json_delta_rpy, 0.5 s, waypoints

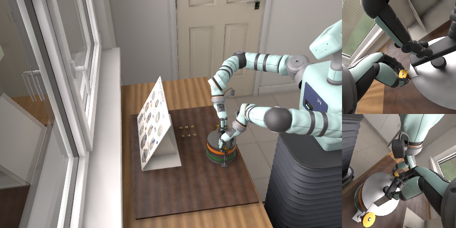R 457 -117 979, 1 1 -100, 6 100 1, 21, tips 12 22 105, 20 55 107, 5 55 106. L 463 -21 928, 0 0 -100, -94 -34 0, 20, tips 12 -21 105, 20 -54 106, 5 -53 105. Base. Camera 817 1014 1954, -8 -79 -61, -99 14 -4

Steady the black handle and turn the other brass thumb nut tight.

{"right": {"position": {"x": 0.3, "y": -1.2, "z": -12.3}, "rotation": {"roll": -0.2, "pitch": 0.2, "yaw": 0.1}, "grip": 0.33, "thumb": {"thumb_x": 0.9, "thumb_y": -2.2, "thumb_z": 0.2}, "index": {"index_x": 1.0, "index_y": 5.6, "index_z": -0.2}, "middle": {"middle_x": 0.0, "middle_y": -1.0, "middle_z": -1.0}}, "left": {"position": {"x": 2.5, "y": 0.8, "z": -1.0}, "rotation": {"roll": -0.3, "pitch": 0.1, "yaw": -18.1}, "grip": 0.01, "thumb": {"thumb_x": 2.8, "thumb_y": -30.0, "thumb_z": -11.6}, "index": {"index_x": -1.9, "index_y": 13.8, "index_z": -5.3}, "middle": {"middle_x": -0.8, "middle_y": 11.0, "middle_z": -5.4}}, "base": {"forward": -0.1, "left": 0.0, "turn_left": 0.0}}
